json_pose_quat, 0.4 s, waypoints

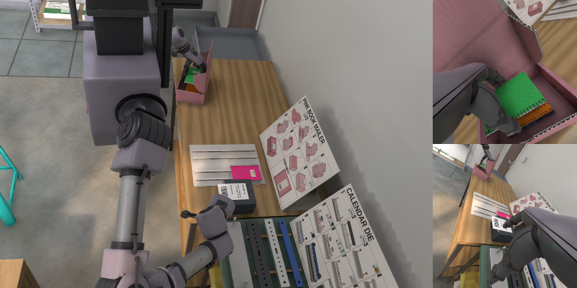R 263 -225 1002, 8 12 -99, 53 84 14, 65, tips 15 -8 124, 25 100 126, 5 43 74, -11 40 66, -27 38 59. L 360 646 896, 2 -1 -100, -94 35 -2, 78, tips 15 -1 125, 25 -94 126, 5 -94 126, -12 -42 56, -28 -39 51. Base. Camera -7 -812 2039, 24 63 -73, 97 -21 14
{"right": {"position": [0.263, -0.225, 1.002], "rotation": [0.020, 0.277, 0.958, 0.069], "gripper": 0.065, "thumb": [0.015, -0.008, 0.124], "index": [0.025, 0.100, 0.126], "middle": [0.005, 0.043, 0.074], "ring": [-0.011, 0.040, 0.066], "little": [-0.027, 0.038, 0.059]}, "left": {"position": [0.360, 0.646, 0.896], "rotation": [0.007, -0.569, 0.822, -0.008], "gripper": 0.078, "thumb": [0.015, -0.001, 0.125], "index": [0.025, -0.094, 0.126], "middle": [0.005, -0.094, 0.126], "ring": [-0.012, -0.042, 0.056], "little": [-0.028, -0.039, 0.051]}, "base": [0.000, 0.000, 0.000]}

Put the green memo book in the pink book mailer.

{"right": {"gripper": 0.064, "thumb": [0.015, -0.008, 0.125], "middle": [0.005, 0.043, 0.075]}, "left": {"position": [0.361, 0.645, 0.857], "rotation": [0.002, -0.569, 0.822, -0.001], "gripper": 0.063, "thumb": [0.016, -0.016, 0.126], "index": [0.024, -0.085, 0.127], "middle": [0.005, -0.087, 0.126], "ring": [-0.011, -0.041, 0.057], "little": [-0.027, -0.040, 0.051]}}
